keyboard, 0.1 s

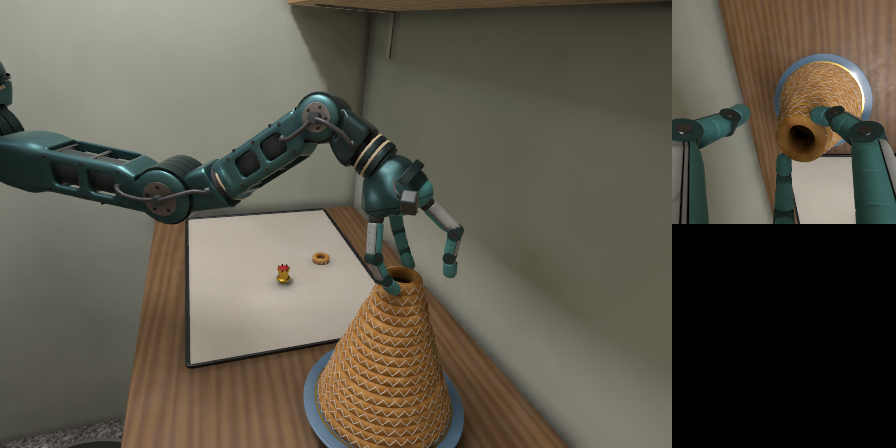R 130 295 484, 34 93 -17, -84 38 40, 69, tips 0 -48 153, 35 20 156, -35 20 156. Base. Camera 583, 3 43 90, 100 -7 0

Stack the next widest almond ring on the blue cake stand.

> z2 thumb 0 -2 0 index 1 1 0 middle -2 1 0
